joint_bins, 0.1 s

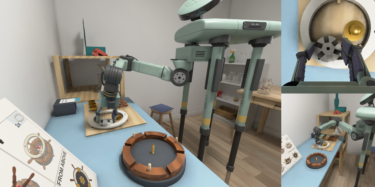R joints 26 102 -91 113 87 -101 -23, 673 159 846, 22 -30 -93, -94 -33 -12, 67. Torso joints 607. Base. Camera 577 770 1144, -13 -95 -28, -99 13 0

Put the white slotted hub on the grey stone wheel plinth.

128 130 129 127 130 128 127 124 128 128 128 128
